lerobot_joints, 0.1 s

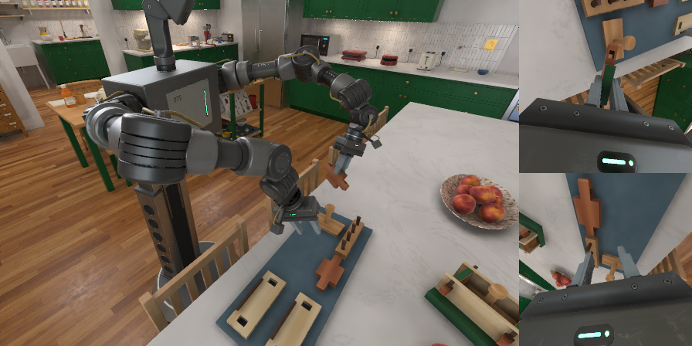R joints 106 28 -120 101 -43 -7 -114, 618 -149 138, 37 28 -88, -92 -4 -40, 44. L joints 106 14 -126 59 -51 51 109, 647 139 171, -14 -40 -91, -60 -70 40, 15. Torso joints 831. Base. Camera 698 -657 667, -35 75 -56, 91 42 1
{"right_j1.pos": 106.1, "right_j2.pos": 28.4, "right_j3.pos": -119.9, "right_j4.pos": 101.4, "right_j5.pos": -42.9, "right_j6.pos": -6.6, "right_j7.pos": -113.9, "right_grip.pos": 40, "left_j1.pos": 105.5, "left_j2.pos": 13.6, "left_j3.pos": -126.3, "left_j4.pos": 59.5, "left_j5.pos": -51.3, "left_j6.pos": 50.5, "left_j7.pos": 109.3, "left_grip.pos": 14, "t1.pos": 830.8, "forward.pos": 0.0, "left.pos": 0.0, "turn_left.pos": 0.0}

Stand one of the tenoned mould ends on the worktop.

{"right_j1.pos": 102.4, "right_j2.pos": 27.4, "right_j3.pos": -120.8, "right_j4.pos": 85.9, "right_j5.pos": -44.1, "right_j6.pos": 7.5, "right_j7.pos": -116.7, "right_grip.pos": 40, "left_j1.pos": 105.0, "left_j2.pos": 18.2, "left_j3.pos": -126.4, "left_j4.pos": 62.2, "left_j5.pos": -52.1, "left_j6.pos": 39.7, "left_j7.pos": 111.7, "left_grip.pos": 0, "t1.pos": 830.7, "forward.pos": -0.1, "left.pos": 0.0, "turn_left.pos": 0.0}
